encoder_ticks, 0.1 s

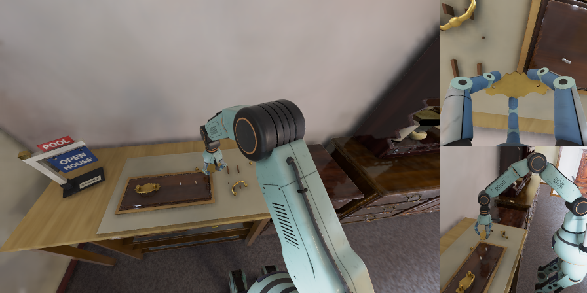R joints -20 40 87 -4 46 -49, 516 190 78, -1 -1 -100, 33 95 -1, 56, tips 0 -34 145, 32 16 145, -34 18 146. Torso joints 273. Base. Camera 53 201 724, 69 -7 -72, -10 -99 0
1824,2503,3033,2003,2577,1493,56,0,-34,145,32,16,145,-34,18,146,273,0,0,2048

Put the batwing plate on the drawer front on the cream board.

1771,2520,3002,1999,2592,1593,41,0,-31,144,22,16,143,-22,14,144,273,0,0,2048
